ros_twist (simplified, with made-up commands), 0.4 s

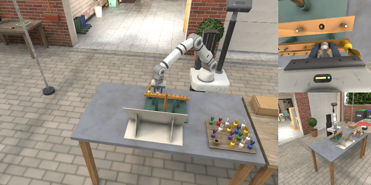R 465 -462 140, 0 0 -100, -6 -100 0, 41. Base. Camera 1703 -465 1126, -78 -10 -62, -11 99 -1

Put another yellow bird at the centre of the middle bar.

twist: {linear: {x: 0.003, y: 0.000, z: 0.023}, angular: {x: 0.00, y: 0.00, z: 0.00}}
gripper: {position: 0.042}
cmd_vel: {linear: {x: 0.000, y: 0.000}, angular: {z: 0.000}}
